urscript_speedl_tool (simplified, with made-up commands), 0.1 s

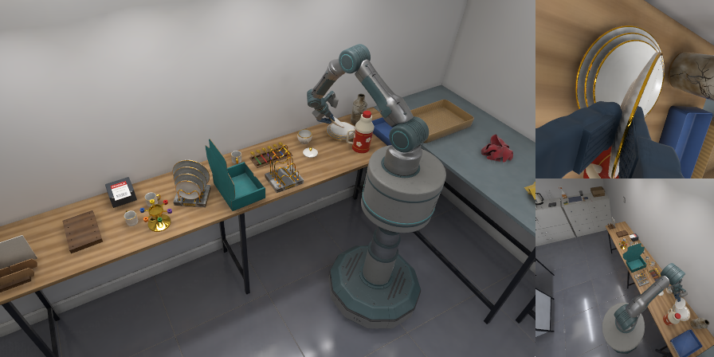R 350 1346 1940, 48 80 36, 73 -59 33, 5. Base. Camera 2283, -1 68 73, 100 1 0

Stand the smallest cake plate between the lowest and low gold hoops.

speedl(in_tool([-0.096, -0.132, -0.201, 0.32, -0.15, 0.77]), a=5)
rq_move(255)
set_base([0.000, 0.000, 0.00])
